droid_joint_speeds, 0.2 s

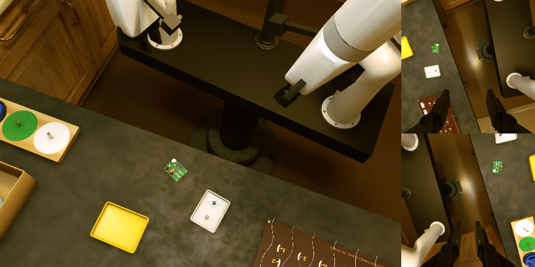R joints 51 -24 -20 110 1 88 -45, 382 -145 1151, -1 18 -98, 97 -22 -5, 24. L joints 39 -26 -15 107 7 92 -77, 373 170 1186, 0 -25 -97, -97 22 -5, 62. Camera 777 177 1712, -40 -19 -90, -47 88 2

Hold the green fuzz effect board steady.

[0.02, 0.12, -0.18, 0.04, 0.16, -0.22, -0.28, 0.85, -0.11, -0.22, 0.11, 0.56, 0.14, -0.71, 0.42, 0.30]
